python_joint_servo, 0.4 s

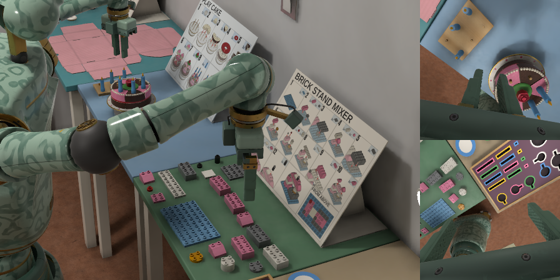R joints 135 41 -102 61 -125 137 149, 603 -355 339, 0 0 -100, 0 -100 0, 110. L joints 127 109 -97 96 134 -132 -95, 311 637 163, 0 -2 -100, 76 -65 1, 23. Torso joints 196. Base. Camera 461 -1454 1081, 6 86 -51, 100 -6 1
right.servo_j([2.357, 0.713, -1.788, 1.070, -2.186, 2.385, 2.599])
right.gripper.move(0.110)
left.servo_j([2.216, 1.904, -1.690, 1.671, 2.331, -2.305, -1.662])
left.gripper.move(0.023)
torso.move(0.196)
base.move(0.000, 0.000, 0.000)

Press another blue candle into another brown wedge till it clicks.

right.servo_j([2.361, 0.714, -1.790, 1.069, -2.187, 2.388, 2.596])
left.servo_j([2.333, 1.785, -2.001, 1.185, 2.091, -1.935, -2.223])
torso.move(0.195)
